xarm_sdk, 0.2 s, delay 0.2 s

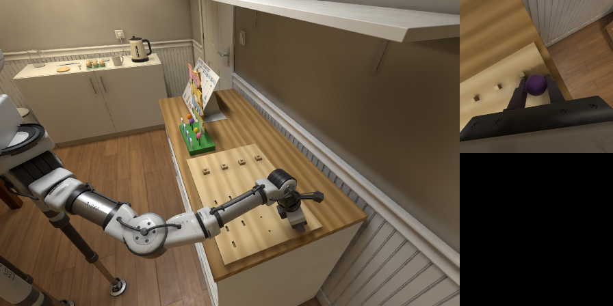R 942 -261 853, 40 -11 -91, -26 -97 0, 36. Base. Camera 561 -578 1498, 29 73 -62, 93 -37 1
arm.set_servo_cartesian([941.5, -261.5, 852.9, -180.0, -24.7, -15.2])
arm.set_gripper_position(282)
base.move(0.0, 0.0, 0.0)

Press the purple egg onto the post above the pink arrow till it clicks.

arm.set_servo_cartesian([940.5, -260.2, 877.8, -180.0, -24.7, -15.3])
arm.set_gripper_position(266)
